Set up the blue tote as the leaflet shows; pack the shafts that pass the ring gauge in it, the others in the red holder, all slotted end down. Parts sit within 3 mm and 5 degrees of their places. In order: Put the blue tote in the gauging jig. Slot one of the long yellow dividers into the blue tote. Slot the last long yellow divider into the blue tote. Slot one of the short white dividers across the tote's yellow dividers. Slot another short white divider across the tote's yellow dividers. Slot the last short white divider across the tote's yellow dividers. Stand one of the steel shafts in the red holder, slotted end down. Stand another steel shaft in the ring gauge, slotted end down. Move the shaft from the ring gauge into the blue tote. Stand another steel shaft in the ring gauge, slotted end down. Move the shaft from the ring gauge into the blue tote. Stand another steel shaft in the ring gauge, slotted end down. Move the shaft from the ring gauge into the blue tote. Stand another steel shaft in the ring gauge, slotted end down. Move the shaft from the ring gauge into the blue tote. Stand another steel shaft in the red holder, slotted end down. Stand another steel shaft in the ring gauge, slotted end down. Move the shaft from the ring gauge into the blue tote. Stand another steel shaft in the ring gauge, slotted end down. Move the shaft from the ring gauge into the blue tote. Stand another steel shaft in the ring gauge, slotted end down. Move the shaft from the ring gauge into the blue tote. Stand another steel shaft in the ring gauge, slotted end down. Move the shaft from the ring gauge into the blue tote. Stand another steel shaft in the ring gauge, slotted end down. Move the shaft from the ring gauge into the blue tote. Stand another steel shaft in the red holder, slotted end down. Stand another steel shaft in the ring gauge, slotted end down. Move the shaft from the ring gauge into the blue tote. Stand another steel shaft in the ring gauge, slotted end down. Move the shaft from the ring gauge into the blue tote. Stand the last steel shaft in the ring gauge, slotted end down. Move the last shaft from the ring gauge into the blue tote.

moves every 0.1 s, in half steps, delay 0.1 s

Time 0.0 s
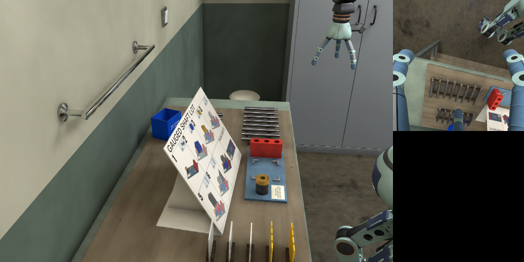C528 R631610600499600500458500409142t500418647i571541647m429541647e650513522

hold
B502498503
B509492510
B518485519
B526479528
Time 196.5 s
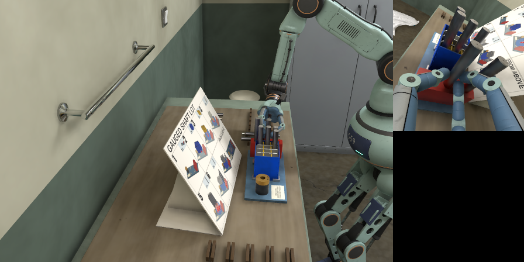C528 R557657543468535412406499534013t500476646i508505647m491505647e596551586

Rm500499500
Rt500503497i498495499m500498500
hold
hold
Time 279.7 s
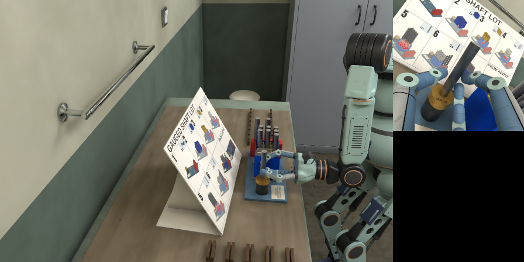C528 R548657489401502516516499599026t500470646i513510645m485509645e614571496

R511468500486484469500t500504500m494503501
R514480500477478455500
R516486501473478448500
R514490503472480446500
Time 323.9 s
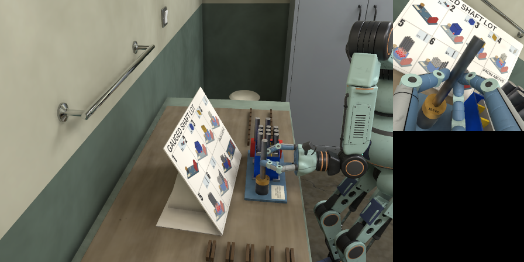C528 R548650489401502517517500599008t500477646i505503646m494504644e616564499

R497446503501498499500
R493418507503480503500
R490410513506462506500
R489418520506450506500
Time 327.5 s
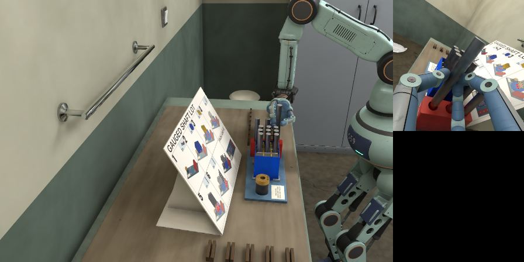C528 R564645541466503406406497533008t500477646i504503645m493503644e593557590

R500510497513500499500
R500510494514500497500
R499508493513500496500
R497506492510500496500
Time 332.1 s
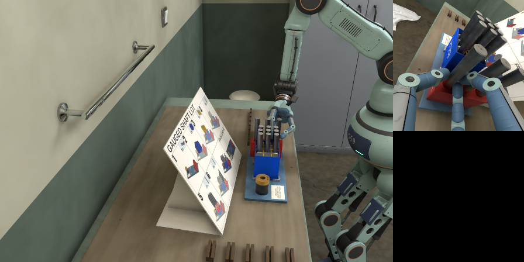C528 R565658541467538414406495534014t500475645i508504645m488505645e598548585

Rt500501498i498492499m500500499
Rt500503500i494495500m499500501
R503494508t500502501i497498500
R510482527t500501500i500500499m501500500
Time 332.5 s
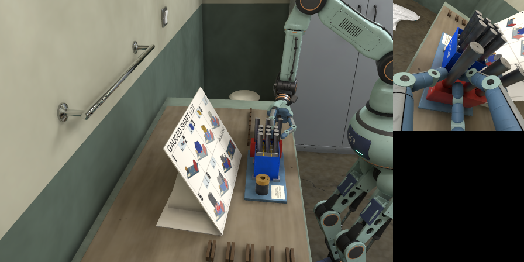C528 R565658541467538414406495534016t500473644i510501647m490505644e598548585

R513472544504504499500t500499499i503501498m500500499
R510468555516514499500
R494476554527524499500t500499501i511508500m491506501
R476490547541530498500t500501502i511509501m490507502
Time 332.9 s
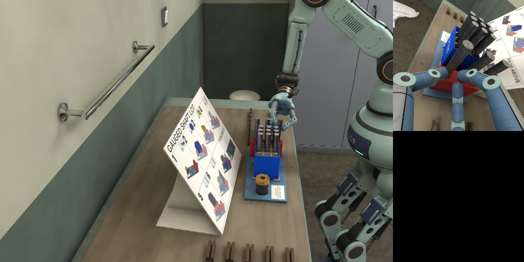C528 R567653550463543417408494538017t500472644i511502646m490505644e604541588

R459502541549532496500t500504502i509509501
R446506540552534493500t500503502m495504502
R436510538552536490500
R427510540551538489500
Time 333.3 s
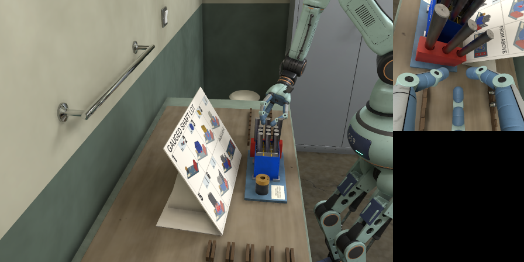C528 R558653560449567446418481554031t500475646i521511647m480511646e615529579

R415510543547542487500
R403506547541546484500
R394502547532550484500m499500500
R388496547525554486500
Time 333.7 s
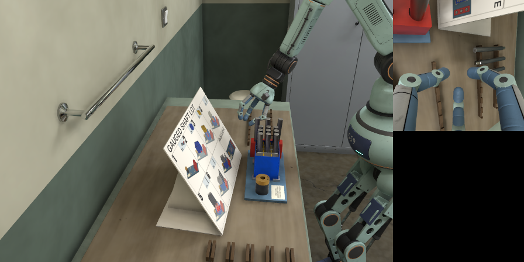C528 R540655571447584488435468568033t500475647i522512647m479512647e616527569

R388490547518556484500
R393484543508558483500
R405486536500558480500
R421494526493558479500
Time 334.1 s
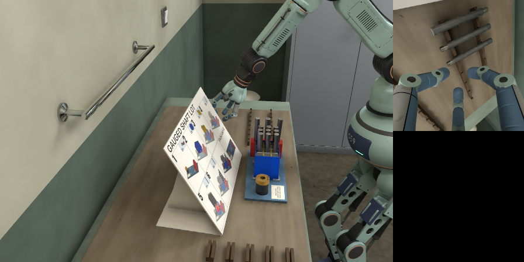C528 R518654581459589518462465586034t500475647i522512647m478512647e605536565

R435500517484554479500
R446506514476552479500
R453516513472546477500
R459530510466538477500
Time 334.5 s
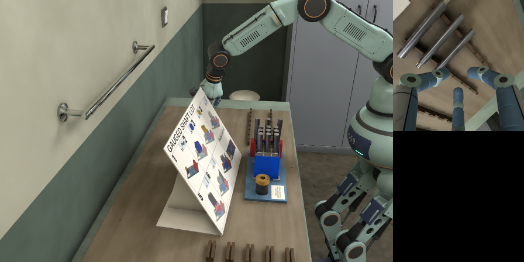C528 R504654586484597519496480598034t500475647i522512647m478512647e591553567

R470540507469528483500
R483548506482516490500
R493542501493506496500
R500522500
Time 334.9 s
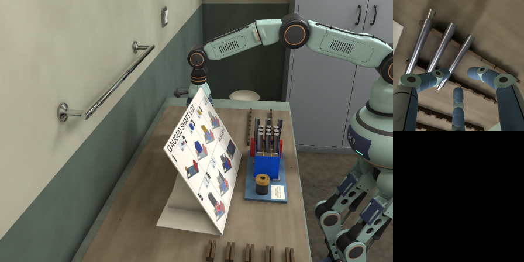C528 R498662587500600501516499599034t500475647i522512647m478512647e582576574

R500504500
hold
hold
R501520499
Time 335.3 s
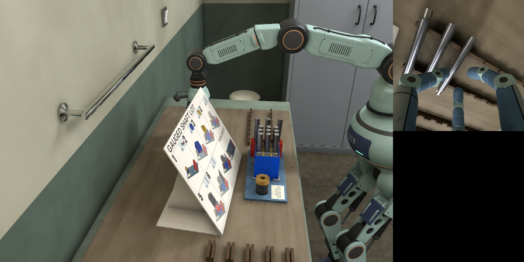C528 R498665587500600500516500599034t500475647i522512647m478512647e581579575

R504538499
R503544500
R500538500
R500524500
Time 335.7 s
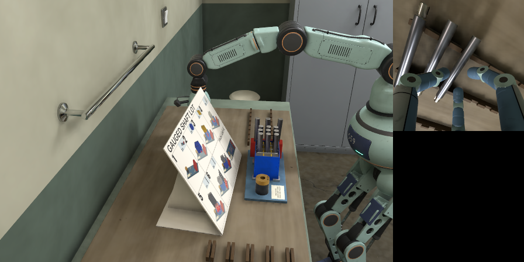C528 R499671587500600500516500599034t500475647i522512647m478512647e580581575

hold
hold
Rt500505500i495498500m505498500
R497500500
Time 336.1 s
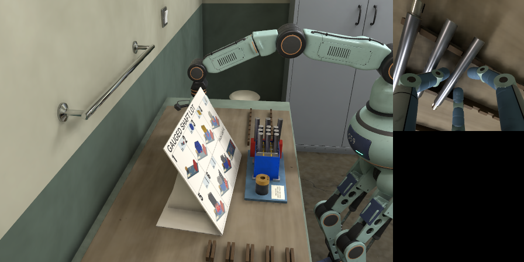C528 R499674587500600500516500599033t500475647i522512647m478512647e580583575

Rt500505500i495498500m505498500
Rt500499500i495497500m505497500
Rt500498500i495497500m505497500
Ri495497500m505497500
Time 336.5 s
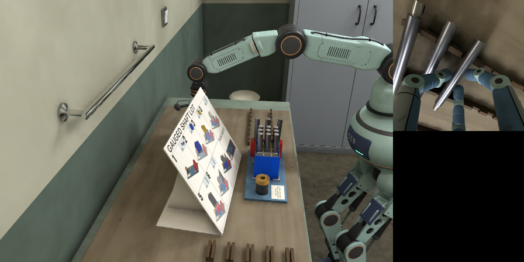C528 R498674587500600500516500599023t500479647i516510647m484510647e580583575

Ri495497500m505497500
Ri495497500m505497500
Ri495497499m505497499
Ri494496499m501499499
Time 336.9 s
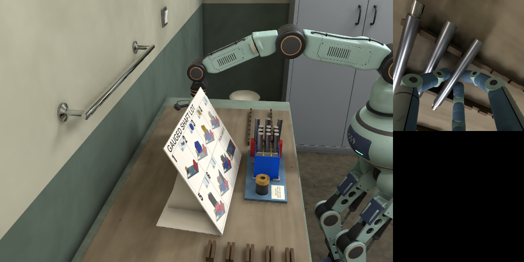C528 R498674587500600500516500599017t500477647i511507647m489507648e580583575

Ri494496499
Rt500502499i499499499m501499499
Rt500511495i490493492m512492493
Rt500521490i480487483m523486484
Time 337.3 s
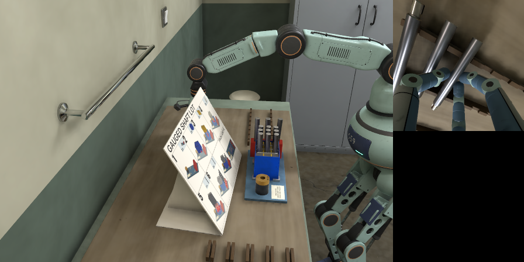C528 R498674587500600500516500599013t500476647i507506647m490506646e580584575

R500498500t500526486i474483477m528483477
Ri476484479m525484480
Ri475484478m525484478
Rt500524487
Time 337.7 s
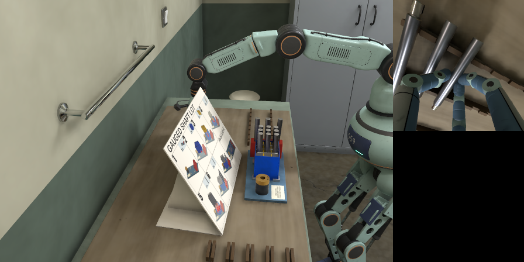C528 R498674587500600500516500599007t500479646i505504645m495504645e580583575

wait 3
R500494500
R500472500
R501446499499500501500
R513426490494502508500
R527420476492504517500
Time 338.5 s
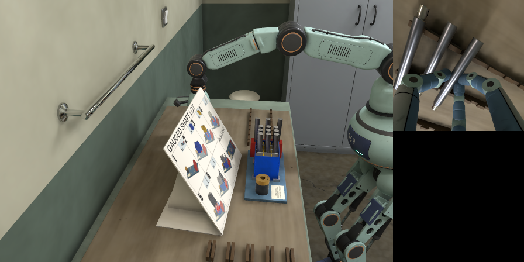C528 R498668587500600500516500599007t500479646i505504645m495504645e581579575

R541422462490508524500
R549430450489512531500
R556436440490514541500
R562438429493516547500
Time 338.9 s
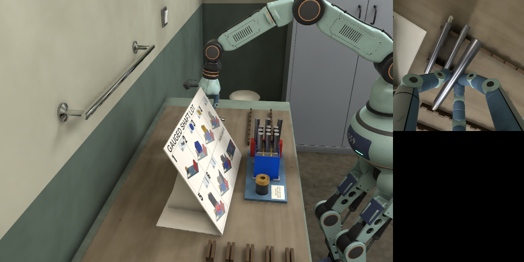C528 R505652579481598494521510597007t500479646i505504645m495504645e593551572

R565440421497516548500
R562444412500514548500
R556448404503512548500
R552450397506508548500
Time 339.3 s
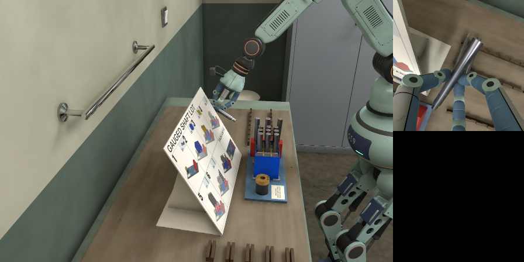C528 R517639562446584495526522594007t500479646i505504645m495504645e615527563

R545456392509504545500
R539460387510502544500
R536468381511500542500
R535478380514498540500
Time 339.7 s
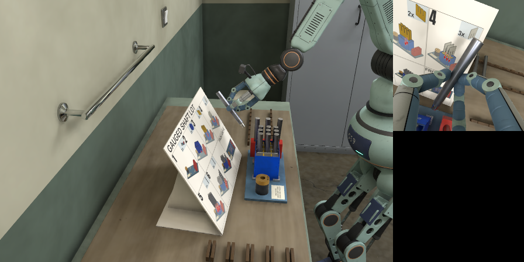C528 R527628538421561503522525594007t500479646i505504645m495504645e627521552

R539490378517498540500
R542504381518500541500
R546520383521502541500
R549536388526502540500
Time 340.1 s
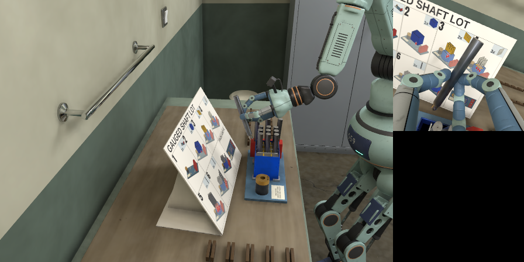C528 R535625513406534508516519597007t500479646i505504645m494504645e624527535

R551556401527504538500
R546570419526506537500
R531570449518504524500
R514558480510502510500
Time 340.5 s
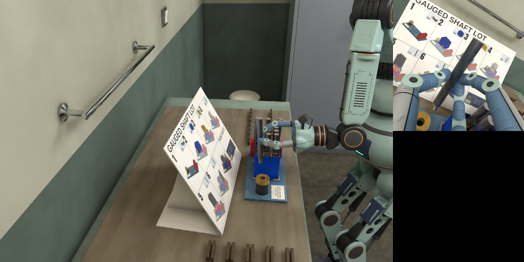C528 R546636491401505516516504599007t500479646i505504645m494504645e619550507

R504532499
hold
hold
R497504500499500496500
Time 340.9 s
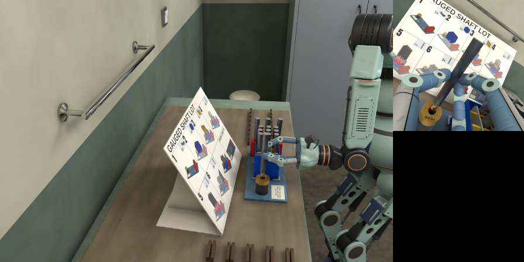C528 R548644489401500517517500599007t500479646i505504645m494504645e618560500

R496508501499500493500
R499512501
R500514500
hold
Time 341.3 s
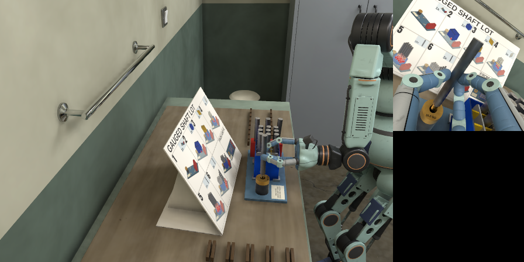C528 R548645489401503517517500599007t500479646i505504645m494504645e617559501

R500502500
hold
hold
R501506501500500506500
R501512501501500510500
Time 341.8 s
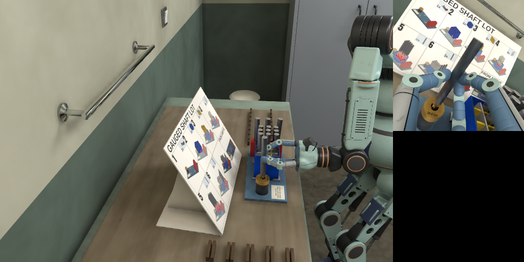C528 R548647489401503517517500599007t500479646i505504645m494504645e617561500

R501514501501500510500
R503512500500500508500
R506510500501500510500
R510508499501500513500
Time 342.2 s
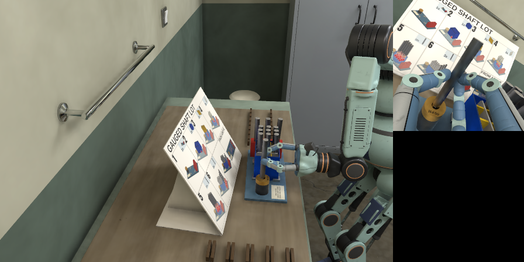C528 R548649489402496517517501599007t500479646i505504645m494504645e616567498

R510506499501500513500
R510506499501500510500
R507506499501500507500
R504504499
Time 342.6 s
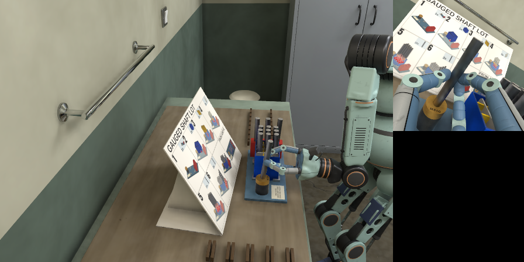C528 R550650489402488517517501599007t500479646i505504645m495504645e615572495

R500502500500500497500
R496500501499500490500
R492500503499500484500
R489500503499500482500
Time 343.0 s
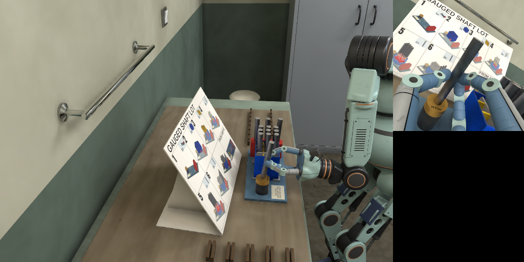C528 R550651489402489517517501599007t500479646i505504645m495504645e615572495

R489498503497500483500
R490496501497500486500
hold
hold
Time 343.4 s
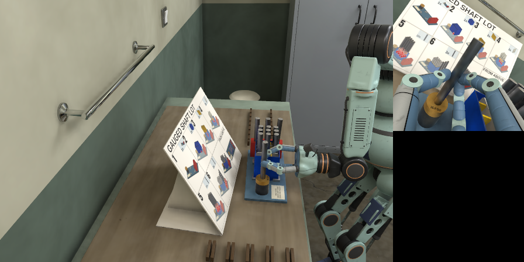C528 R548651489401501517517501599007t500479646i505504645m494504645e616565498

hold
hold
R500508500
R500516500
R500524500
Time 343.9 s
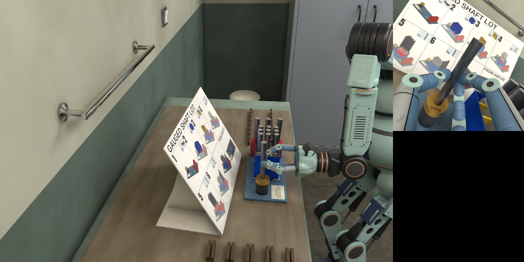C528 R548651489401502517517501599007t500479646i505504645m494504645e616565498

R500526500
R499524501
R499518501
R500510500
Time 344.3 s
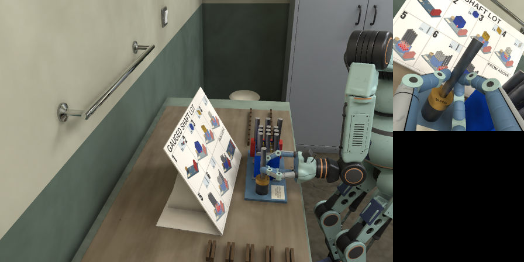C528 R548657489401502517517501599007t500479646i505504645m495504645e615570497

hold
hold
hold
Rt500513495i486491491m514492491
R499498501t500501500i499500500m501500500
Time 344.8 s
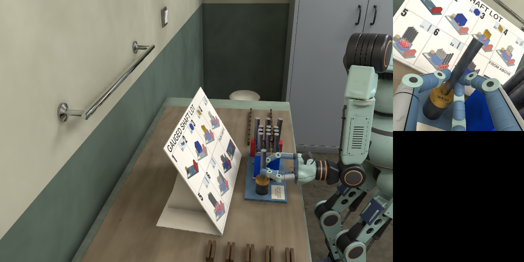C528 R548658489401502517517501599007t500479646i505504645m495504644e614571496

Rt500498500i502501500m498501500
Rt500496500i503502500m497502500
R497498500t500490499i514507500m486507500
R500496500499500499500t500488500i516508501m485508501
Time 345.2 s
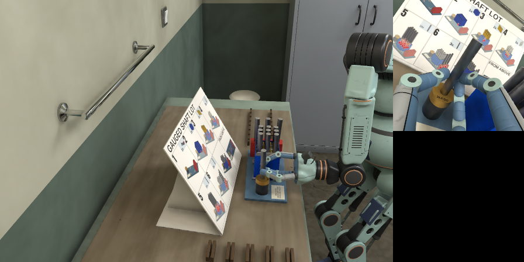C528 R548658489401502517517501599013t500475647i507506645m492506645e614571496

R504480499496496493500t500494500i514507501
R507466499493492484500t500502500i508504501m492504501
R511466500486484472500t500506500
R516478499477478458500i502500500
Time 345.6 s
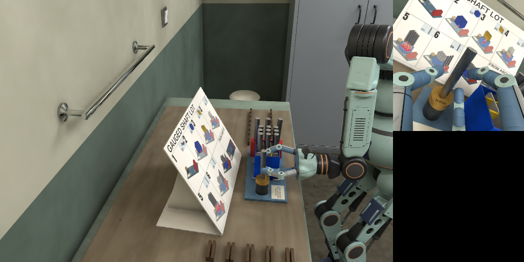C528 R548654489401508514514503599040t500467646i522514646m478514646e616564499

R516486499474478449500
R513488501472480446500i501500500
R507486504472482446500
R501484504473482445500
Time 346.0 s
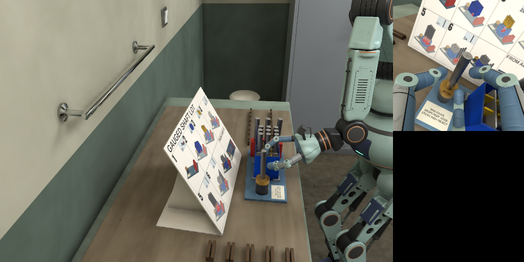C528 R552651488409542494502519598040t500472646i524514646m476514646e620542515

R496480504477484443500
R492478506481484445500
R487476504489484449500
R484476501494482452500
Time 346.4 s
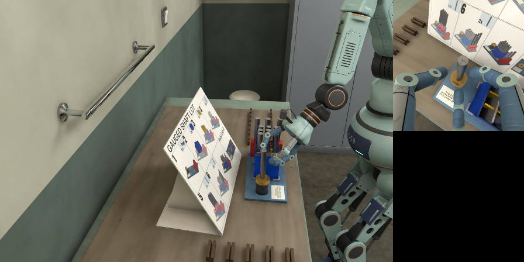C528 R552648488434571474501535594040t500472646i524514646m476514647e624527534

R482476501504482453500
R480476503514482455500
R479474496521480459500
R480478492528480460500
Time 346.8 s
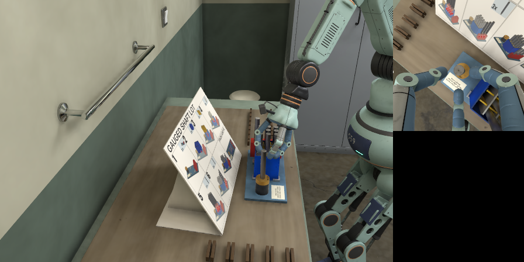C528 R550643489466589470501532595040t500472646i524514646m476514647e623526540

R484482490534482463500
R484486490537484469500
R489496492531490480500
R493504493523494489500
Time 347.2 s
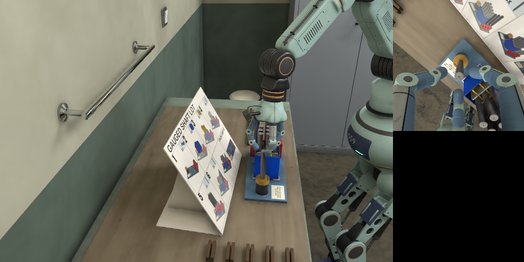C528 R547639488494599490493510599040t500472646i524514646m476514647e615534534

R499504496511496494500
R500502500
hold
hold
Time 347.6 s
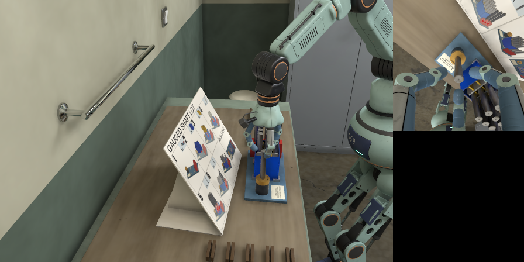C528 R546639487500600500490500600040t500472646i524514646m476514647e612538530

R499504499t500504500i496498500m504497500
R497508497
R499508499t500504500i496498500m504497500
Rt500504500i496498500m504498500
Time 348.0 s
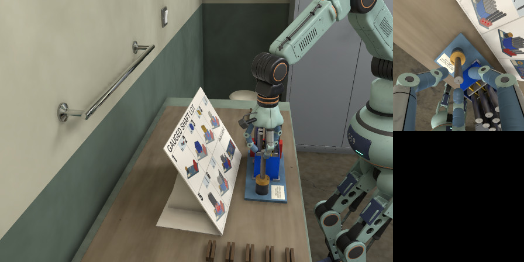C528 R546640487500600500490500600034t500475646i522513646m478513647e611539530

Rt500504500i496498500m504498500
Rt500504500i496498500m504498500
Rt500504500i496497500m504498500
Rt500504500i496497500m504498500
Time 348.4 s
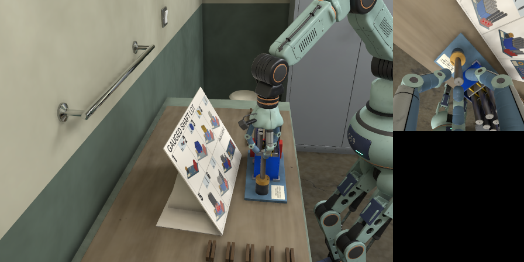C528 R546641487500600500490500600025t500479646i517511646m482510647e611539530

Rt500504500i496497500m504497500
Rt500504500i496498500m504497500
Rt500504500i496498500m505497500
Rt500504500i499500500m501500500
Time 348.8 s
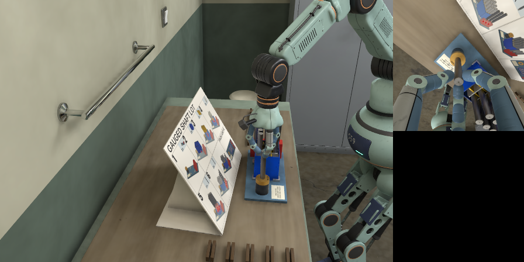C528 R546641487500600500490500600015t500484646i513508647m486508647e611539530

Rt500501500i498499499m502499499
Rt500507496i489494493m512493493
Rt500515491i479488486m522487485
Rt500520488i474485481m527485480
R501498499
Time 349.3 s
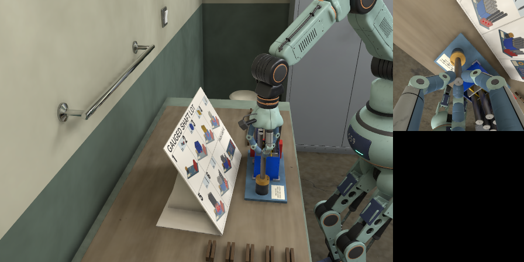C528 R546641487500600500490500600010t500487646i512507646m488506646e611539530

R503498497
R503494497
R501490499
R500482500
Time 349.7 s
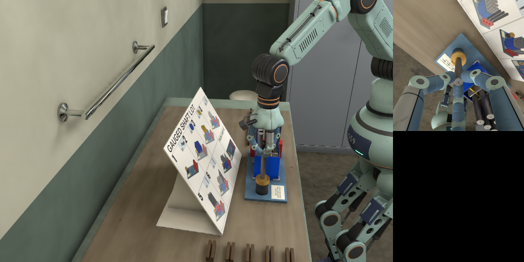C528 R547641486500600500490500600009t500487646i511506646m489506646e612539530

R500476500
R500472500
R500470500
R500472500
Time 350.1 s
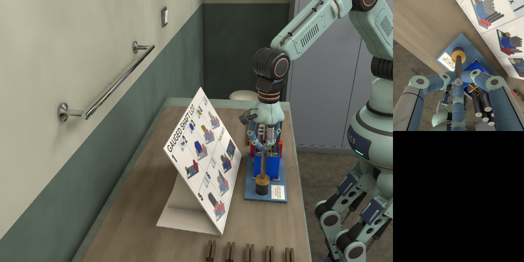C528 R547636486500600500490500600009t500487646i511506646m489506646e613537531

R500470500
R500456500
R504440504
R516440521
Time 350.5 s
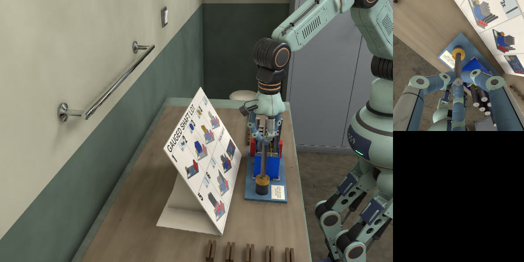C528 R546629486500600500490500600009t500487645i511506646m489506646e615535532

R527444541
R543448562
R551454573
R543472562
